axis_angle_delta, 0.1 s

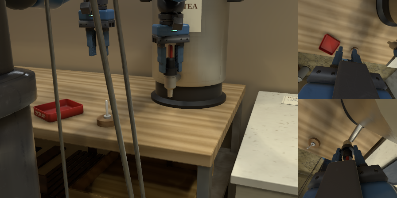R 592 -5 147, 0 0 -100, 65 -76 0, 39. L 569 213 185, 0 -1 -100, 0 -100 1, 30. Base. Camera -345 -303 357, 89 35 -30, 36 -93 -1

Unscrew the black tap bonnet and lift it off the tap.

right position: 0.0 -0.1 0.2; rotation: 0.00 0.00 1.00 26.5; gripper: 2.9
left position: -0.1 0.0 0.0
base: 0.0 0.0 0.0
